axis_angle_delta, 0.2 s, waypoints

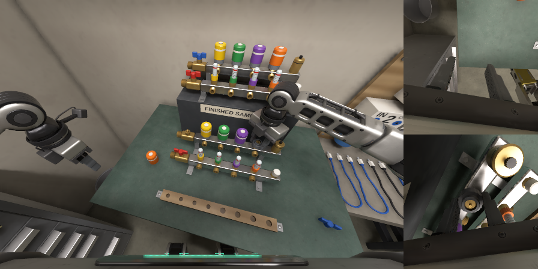R 423 -215 915, 0 0 -100, -85 -52 0, 38. L 318 352 953, 0 0 -100, -42 -91 0, 51. Base. Head 0 50. Camera 116 0 1331, 64 0 -77, 0 -100 0

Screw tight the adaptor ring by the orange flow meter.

right position: 0.1 -0.2 -0.1; rotation: 0.00 0.00 -1.00 28.0; gripper: 2.8
left position: 0.0 0.0 0.0
base: 0.0 0.0 0.0
head: 0.0 -0.1
